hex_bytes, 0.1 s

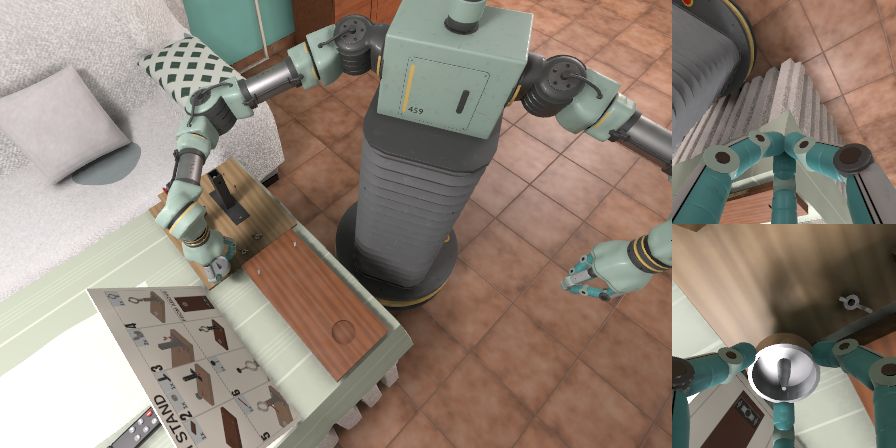R -311 831 362, 0 100 -1, 95 0 -31, 50, tips 0 -33 146, 29 16 146, -29 17 146. L 467 676 248, -20 98 5, 65 17 -74, 0, tips 0 8 147, 6 -3 147, -6 -3 147. Base. Camera 1656, -1 87 50, 100 1 0

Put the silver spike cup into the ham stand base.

7C79477CA800800800C09800800800800800800800800800804805800800800800FFF800800800800800800800800800800800800
